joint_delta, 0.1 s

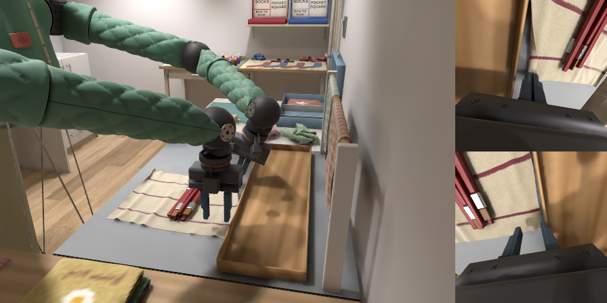R joints 89 55 -110 101 -96 69 -36, 763 -354 47, 0 0 -100, 99 -13 0, 38. L joints 74 10 -90 71 -88 92 -34, 790 -115 27, -34 3 -94, -94 10 34, 2. Torso joints 715. Base. Camera 875 -1063 494, -11 92 -38, 99 12 -1

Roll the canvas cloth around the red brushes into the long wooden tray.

R498501500499496495500497 L500500500500500500500503
